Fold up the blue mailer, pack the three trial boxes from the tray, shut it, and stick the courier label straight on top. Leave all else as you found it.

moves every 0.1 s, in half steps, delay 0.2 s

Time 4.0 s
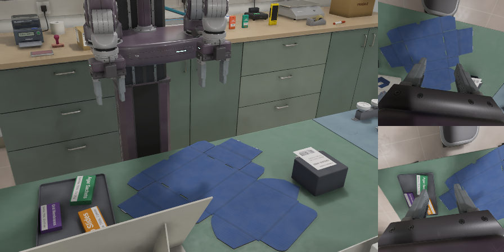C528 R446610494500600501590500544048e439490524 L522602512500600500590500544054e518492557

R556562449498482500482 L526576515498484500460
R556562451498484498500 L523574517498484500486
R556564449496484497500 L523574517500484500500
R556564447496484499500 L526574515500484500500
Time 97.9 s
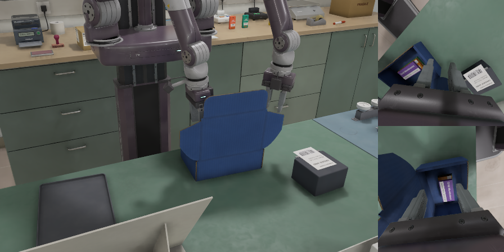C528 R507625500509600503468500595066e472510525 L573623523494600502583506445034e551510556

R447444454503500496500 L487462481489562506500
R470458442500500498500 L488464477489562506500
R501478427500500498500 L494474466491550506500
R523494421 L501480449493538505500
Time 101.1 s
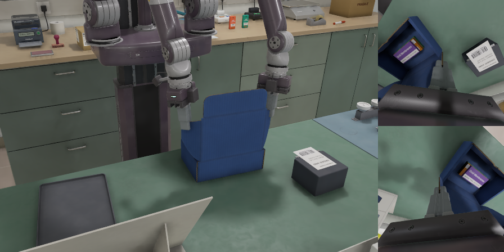C528 R501623488511599492555500583002e468508521 L567623510496599486594499467002e547510553

R521498520500570498500 L471498503502432500500
R523498518500570498500 L471498501502432500500
R524498515500570498500 L470498497500430502500
R523498510500568498500 L472498495500432502500
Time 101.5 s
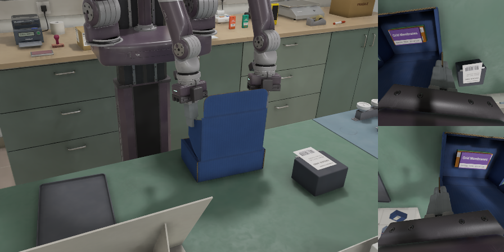C528 R506623492506599487590501545002e473509526 L561623510504599486598499518002e541508551

R517498507500556498500 L479498492500444500500
R511500504500542498500 L485498495500456500500
R504500503500524498500 L492498499500474500500
hold
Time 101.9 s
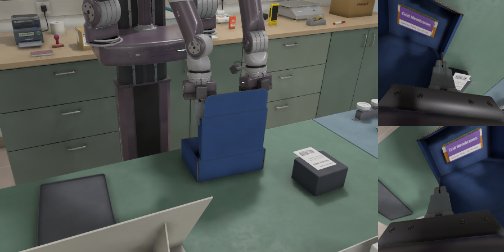C528 R511623494500599486600500506002e477511528 L556623508508599489583499556002e536507549

R496498501500504500500 L500498502
hold
hold
R487498502500488500540 L505496505500512500522
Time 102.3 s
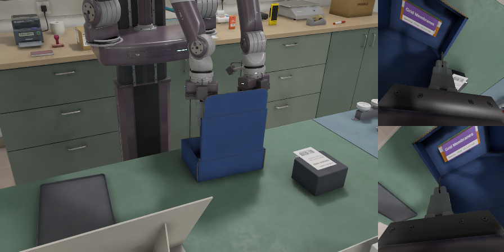C528 R511623494500599486600500502002e477511528 L555623508509599489581500559002e536507549

R478498500500470500540 L511496508500530500500
R469498494500452500540 L523498510500548500500
R462498487500438500529 L533498510500562500500
R465492481500432500500 L536492505500568500500
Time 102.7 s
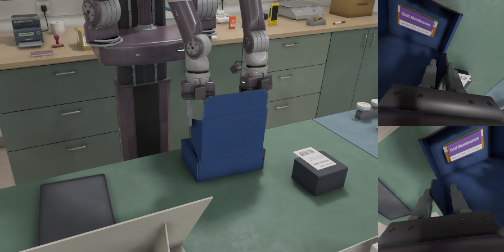C528 R507623493503599486597501524056e475510527 L558623510506599487592500540024e539507550

R471482480500436500500 L533482500500564500500
R481462492500460500500 L518450499502540500500
R490446512502486500500 L504418499504514501500
R492462541504506501500 L492402499508494499500
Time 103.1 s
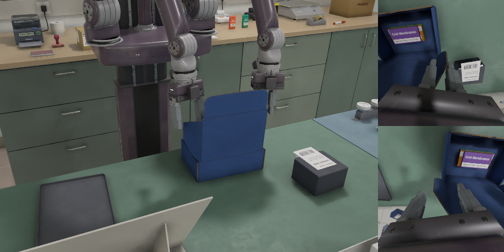C528 R502619489509599489579500562070e468505524 L565618510500599487600500499024e544505553

R492496564506518501500 L486404497512480500500
R496526575508524501500 L484412489516472501500
R502544578510526502500 L480424476516470501500
R510556569508524501500 L474452455512474500500
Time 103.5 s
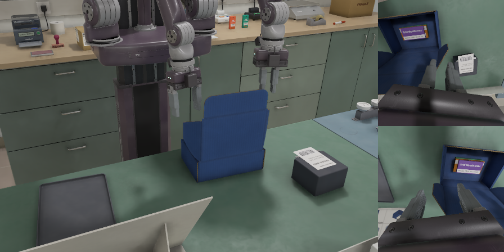C528 R500617502507599492585498553070e469501530 L563598509500600494600500510024e538496558

R513562559508518503500 L467476437506478499500
R518558548506514503500 L465492435502482500500
R519554538504510503500 L468498441500486500500
R518552534504508503500 L471500448500488500500
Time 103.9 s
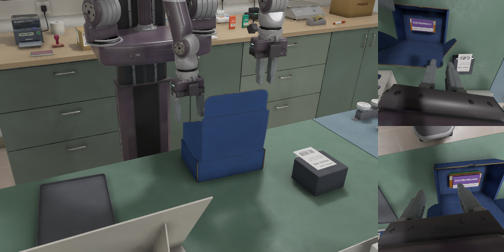C528 R503630514503600496592498540070e477509533 L557591496501600500596499526024e535498552

R522560537506510503500 L481500468
R525568541506510503500 L492500490
R517546530504506503500
L500498502
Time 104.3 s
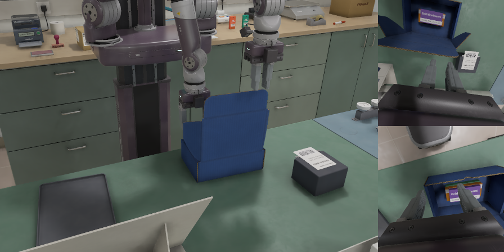C528 R508644522500600499594500533070e486521535 L553592489500600501595499532024e533502546

R500500502
hold
hold
hold
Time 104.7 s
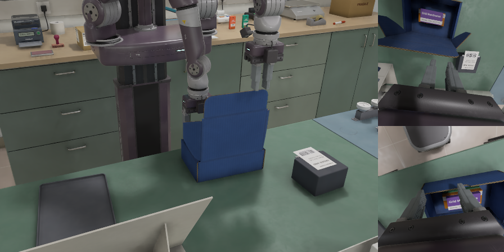C528 R509646523499600500595501532070e487523535 L553592489500600500595499531024e533502547

R501510496 L496506511
R502522490 L492512521
R499524494 L490514521
R498518502 L490512521500498500500
